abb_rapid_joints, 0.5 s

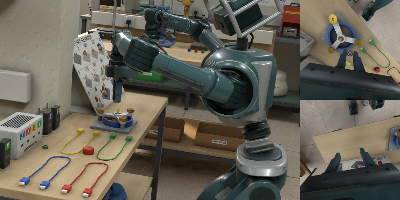R joints 119 56 -96 113 -68 101 -122, 386 -237 173, 0 0 -100, -1 100 0, 60. L joints 112 32 -100 102 -71 89 -82, 430 104 119, 0 1 -100, -48 87 1, 20. Torso joints 311. Base. Camera 38 1747 574, 16 -95 -26, -98 -19 9
T_ROB_R: MoveAbsJ [119.5,56.4,-95.8,113.2,-67.7,100.7,-122.5], vmax, fine, tool0;
T_ROB_R: g_MoveTo 59.8;
T_ROB_L: MoveAbsJ [112.5,31.7,-99.6,102.4,-71.1,89.1,-82.2], vmax, fine, tool0;
T_ROB_L: g_MoveTo 20.3;
Set_torso [311.3];
Set_base [0.0,0.0,0.0];

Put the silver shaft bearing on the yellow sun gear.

T_ROB_R: MoveAbsJ [119.5,56.5,-95.8,113.2,-67.6,100.7,-122.5], vmax, fine, tool0;
T_ROB_L: MoveAbsJ [109.8,24.3,-100.7,100.0,-72.9,84.8,-78.0], vmax, fine, tool0;
T_ROB_L: g_MoveTo 0.0;
Set_base [-0.2,-0.1,0.0];
